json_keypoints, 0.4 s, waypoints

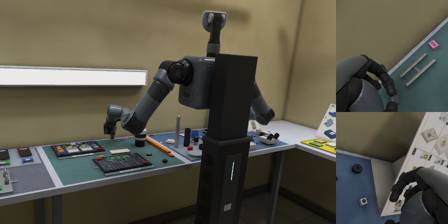R 423 -505 98, -1 -1 -100, 78 -62 0, 16, tips 17 23 108, 26 69 109, 6 44 75, -13 40 67. L 548 306 35, 0 0 -100, -99 14 0, 1, tips 17 -33 107, 25 -57 109, 6 -45 64, -13 -42 57. Base. Camera -1025 972 588, 81 -55 -21, -55 -83 8
{"right": {"points": [423.6, -504.4, 217.7, 408.5, -493.8, 97.8, 436.9, -516.4, 97.7], "thumb": [17.0, 23.4, 107.8], "index": [25.9, 68.6, 108.8], "middle": [5.6, 43.9, 74.9], "ring": [-13.1, 40.1, 66.6]}, "left": {"points": [547.7, 306.1, 154.6, 537.7, 307.6, 34.5, 558.8, 304.7, 34.6], "thumb": [17.4, -32.9, 107.3], "index": [24.8, -56.7, 109.1], "middle": [5.6, -44.8, 63.8], "ring": [-13.5, -42.1, 56.6]}, "base": [0.0, 0.0, 0.000]}

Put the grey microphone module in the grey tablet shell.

{"right": {"points": [422.9, -503.6, 217.1, 408.7, -493.0, 97.0, 437.3, -515.7, 97.2], "thumb": [17.0, 23.1, 107.8], "index": [25.7, 69.3, 108.9], "middle": [5.6, 43.9, 75.0], "ring": [-13.1, 40.1, 66.7]}, "left": {"points": [518.0, 316.0, 182.5, 508.6, 317.8, 62.5, 528.0, 312.4, 62.6], "thumb": [18.6, -39.5, 104.8], "index": [24.9, -50.0, 105.5], "middle": [5.6, -44.9, 63.5], "ring": [-13.4, -42.2, 56.2]}}
